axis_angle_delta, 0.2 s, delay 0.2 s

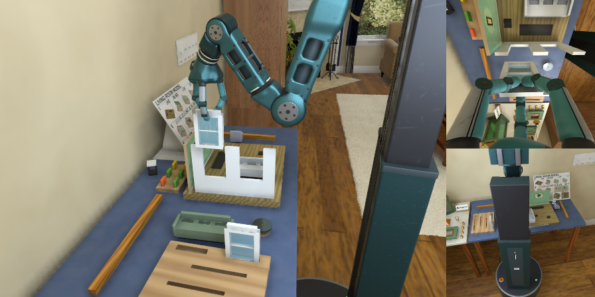R 400 33 322, -4 7 -100, -94 33 6, 13, tips 0 -11 148, 10 6 149, -20 11 152. Base. Camera 13 805 631, 37 -82 -44, -92 -39 -5

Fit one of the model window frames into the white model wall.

position: 0.3 -2.7 -0.1; rotation: -0.74 0.03 0.67 1.5; gripper: 0.0; thumb: 0.0 0.7 -0.4; index: -1.2 -0.6 -0.8; middle: 2.4 -1.3 -1.3
base: 0.0 0.0 0.0
